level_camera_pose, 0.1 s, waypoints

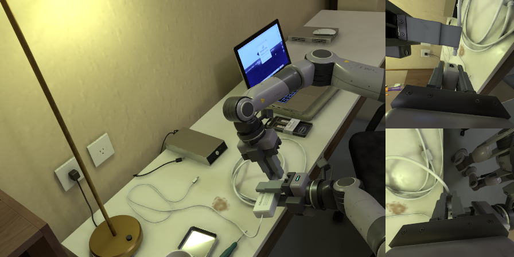R 102 653 690, 35 93 -15, 85 -38 -38, 15. L 66 663 632, -79 34 50, 30 94 -17, 31. Camera 780, -10 56 82, 98 18 0
R526663423535593485585462462015 L517666408421534550530594483031

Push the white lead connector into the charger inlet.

R525663421534593484585462462000 L517666408421534550530594483000
